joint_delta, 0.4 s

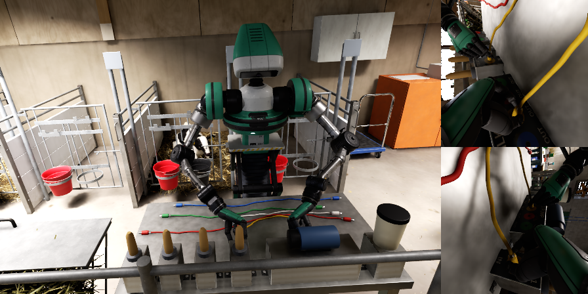R joints 18 34 -30 93 66 -40 -95, 544 -138 52, 71 2 -70, -2 100 0, 7, tips 16 33 124, 16 64 126, 6 45 63, -10 44 55, -22 42 51. L joints 35 41 -56 97 43 -35 -59, 541 102 55, 71 12 -69, -3 99 14, 7, tips 14 -32 124, 17 -63 126, 7 -45 63, -10 -43 56, -22 -42 51. Torso joints 350. Base. Camera 1267 -178 771, -91 -1 -41, 2 100 -5

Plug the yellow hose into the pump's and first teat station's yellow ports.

R452510506535480559485506t500495500i500503500m500499505r500498504l500498502 L467514502523449543502506t501504499i499497500m500500504r500502502l500501502 B499500500
